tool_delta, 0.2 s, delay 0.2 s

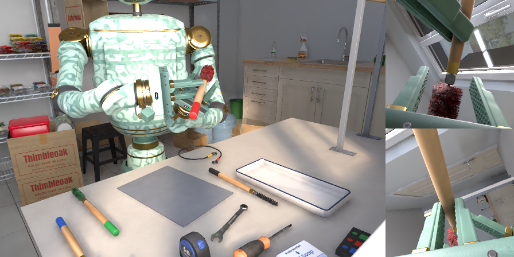R 12 122 713, 99 -6 15, 2 98 22, 15. L 30 111 772, 41 -69 -60, 85 53 -2, 54. Base. Camera 462, -1 31 95, 100 2 0

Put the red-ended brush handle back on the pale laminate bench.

R500500500500500500485 L500498498450501480492 B500500500
